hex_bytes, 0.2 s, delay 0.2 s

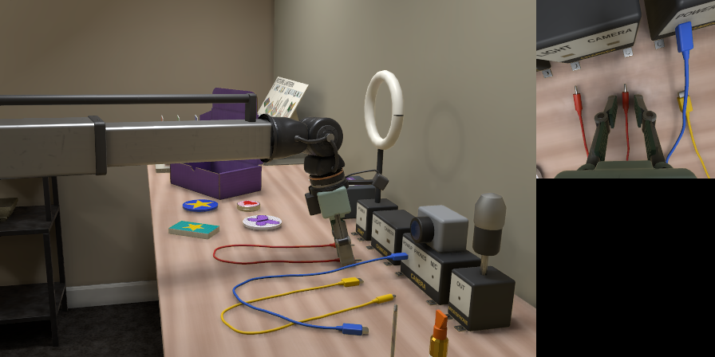R 148 387 998, 26 97 1, 2 0 -100, 28. Base. Camera 408, 0 24 97, 100 -1 0

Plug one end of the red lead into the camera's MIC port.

8047FF801800800800FFF800800800
